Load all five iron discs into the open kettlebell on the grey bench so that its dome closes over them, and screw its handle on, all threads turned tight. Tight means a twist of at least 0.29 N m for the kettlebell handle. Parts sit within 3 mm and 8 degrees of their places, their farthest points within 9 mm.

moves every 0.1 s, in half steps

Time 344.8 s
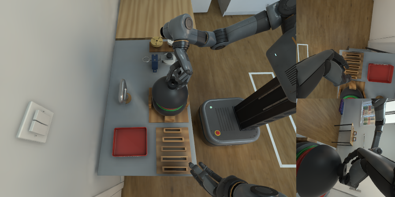C565 R519634328445567450567499425021t517521623i526572625m506545563r486543556e588650402 L531636246446558562462418543020t517471624i525435625m506435624r486435621e636578221

R504502500497500494500
R503506499497500494500
R502512501
R503514502
R503518502
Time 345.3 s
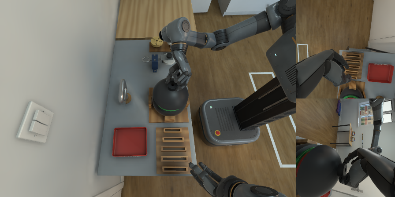C565 R519638328448569449566495425021t517521623i526572625m506545563r486543556e589651402 L531636246446558562462418543020t517471624i525435625m506435624r486435621e636578221

R503522502
R503526502
R502528501
R502524501
R503518502
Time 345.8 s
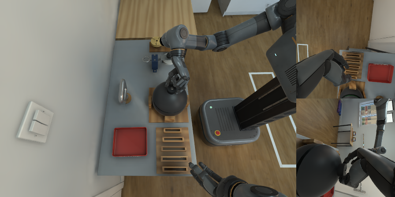C565 R519646328448569449567495425021t517521623i526572625m506545563r486543556e592654403 L531636246446558562462418543020t517471624i525435625m506435624r486435621e636578221

R503508502
R504502500
R504498500
hold
hold
